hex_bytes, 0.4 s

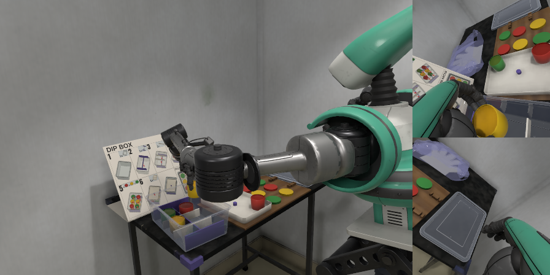R 560 342 1238, 0 100 1, -66 -1 75, 96, tips 15 -12 123, 21 106 124, 4 106 125, -13 107 122, -28 104 102. L -64 392 935, 1 100 0, -26 0 -97, 47, tips 15 -16 124, 24 -78 126, 6 -77 125, -11 -43 56, -22 -42 51. Base. Camera 1341, -1 24 97, 100 5 0

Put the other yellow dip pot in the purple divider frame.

8008008008008008000008008008008008008008008008008008008008008008007CB7F3AF97EC7ED7E7A95800800800800800800800800800800800800800800800800800800
